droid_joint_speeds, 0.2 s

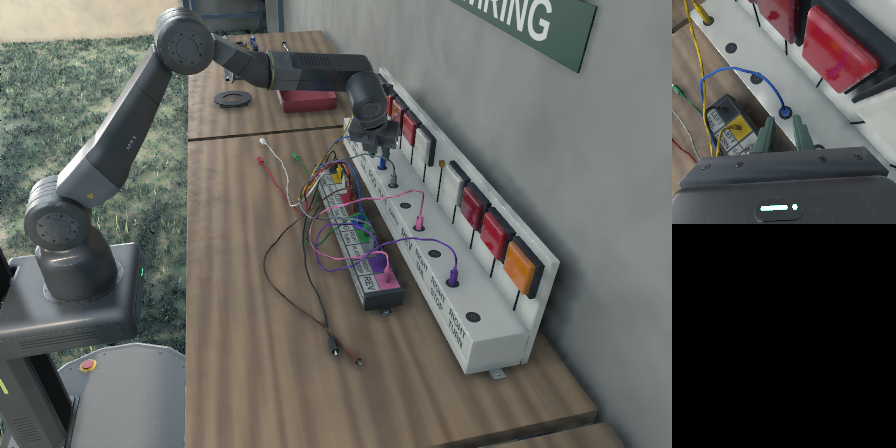R joints -6 50 48 27 62 -57, 774 112 918, 31 44 -85, 81 -58 -1, 24. Torso joints 343. Base. Camera 407 -982 1520, 19 79 -58, 97 -23 0

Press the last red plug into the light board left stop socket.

[-0.26, -0.34, 0.19, -0.78, 0.12, 1.28, 0.78, -0.001, 0.000, 0.000, 0.00]
